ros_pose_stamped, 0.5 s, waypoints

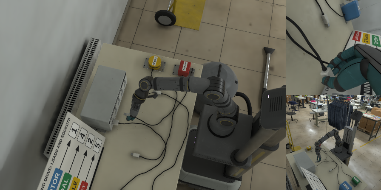R 535 124 72, 37 0 -93, 0 100 0, 12, tips 13 28 104, 18 53 105, 4 53 106. Base. Camera 317 716 1633, 11 -42 -90, -97 -26 0
pose: {position: {x: 0.5346, y: 0.1245, z: 0.0715}, orientation: {x: 0.001, y: 0.982, z: -0.001, w: 0.187}}
gripper: {position: 0.0124}
thumb: {thumb_x: 0.0132, thumb_y: 0.0275, thumb_z: 0.1044}
index: {index_x: 0.0185, index_y: 0.0525, index_z: 0.1050}
middle: {middle_x: 0.0041, middle_y: 0.0526, middle_z: 0.1055}
base: {forward: 0.0000, left: 0.0000, turn_left: 0.000}

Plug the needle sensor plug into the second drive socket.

pose: {position: {x: 0.5635, y: 0.1205, z: 0.0565}, orientation: {x: -0.002, y: 0.982, z: -0.001, w: 0.189}}
gripper: {position: 0.0000}
thumb: {thumb_x: 0.0148, thumb_y: 0.0484, thumb_z: 0.0961}
index: {index_x: 0.0173, index_y: 0.0391, index_z: 0.1000}
middle: {middle_x: 0.0042, middle_y: 0.0438, middle_z: 0.1021}
base: {forward: 0.0002, left: -0.0001, turn_left: 0.000}
